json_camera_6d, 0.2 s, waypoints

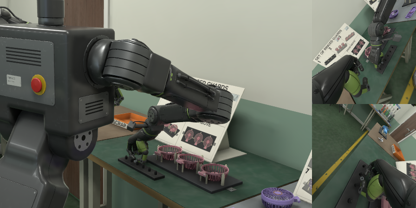R -68 209 1551, -2 97 22, -61 -19 77, 5, tips 17 32 105, 18 61 106, 7 44 67, -9 41 59, -21 40 54. L -172 13 1548, -3 98 21, -99 0 -16, 11, tips 17 -29 107, 17 -65 108, 7 -44 74, -10 -41 66, -21 -39 60. Base. Camera 555, 3 -97 -22
{"right": {"position": [-0.068, 0.209, 1.551], "rotation": [-0.790, 0.120, -0.602, -0.613, -0.187, 0.767], "gripper": 0.005, "thumb": [0.017, 0.032, 0.105], "index": [0.018, 0.061, 0.106], "middle": [0.007, 0.044, 0.067], "ring": [-0.009, 0.041, 0.059], "little": [-0.021, 0.040, 0.054]}, "left": {"position": [-0.172, 0.013, 1.548], "rotation": [0.157, 0.215, -0.964, -0.987, 0.003, -0.160], "gripper": 0.011, "thumb": [0.017, -0.029, 0.107], "index": [0.017, -0.065, 0.108], "middle": [0.007, -0.044, 0.074], "ring": [-0.010, -0.041, 0.066], "little": [-0.021, -0.039, 0.060]}, "base": [0.000, 0.000, 0.000]}

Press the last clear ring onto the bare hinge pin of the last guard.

{"right": {"position": [-0.066, 0.208, 1.550], "rotation": [-0.798, 0.121, -0.591, -0.603, -0.192, 0.775], "gripper": 0.011, "thumb": [0.017, 0.028, 0.107], "index": [0.017, 0.068, 0.108], "middle": [0.007, 0.044, 0.074], "ring": [-0.010, 0.040, 0.066], "little": [-0.021, 0.039, 0.060]}, "left": {"position": [-0.171, 0.013, 1.548], "rotation": [0.160, 0.215, -0.964, -0.986, -0.002, -0.164], "gripper": 0.011, "thumb": [0.018, -0.028, 0.106], "index": [0.018, -0.065, 0.107], "middle": [0.007, -0.043, 0.073], "ring": [-0.010, -0.041, 0.066], "little": [-0.021, -0.039, 0.060]}, "base": [0.000, 0.000, 0.000]}
